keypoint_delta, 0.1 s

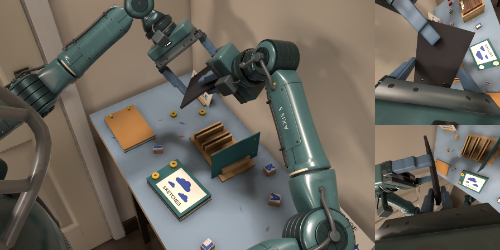R 20 628 652, -54 71 45, 63 70 -34, 18. L 6 658 712, 63 70 -33, -76 64 -8, 102. Base. Camera 978, -3 76 65, 100 4 0

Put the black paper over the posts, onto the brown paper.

R500500500495494503505506497 L500500500504496500495503500
